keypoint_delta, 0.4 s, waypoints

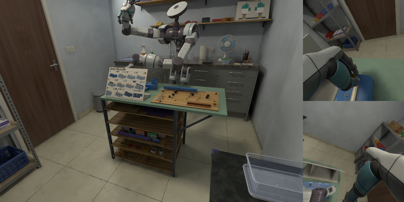R -244 -100 1715, 0 100 0, -63 0 -78, 119, tips 21 -14 152, 30 130 154, 6 130 155. L -285 470 1692, 0 100 -1, 95 0 30, 9, tips 21 -41 153, 33 -69 155, 9 -72 155. Base. Camera 1395, -2 41 91, 100 4 0

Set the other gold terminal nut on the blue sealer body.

R500500500t500500500 L501510502491500496508500502t501487496i499504498m500508496 B500500500
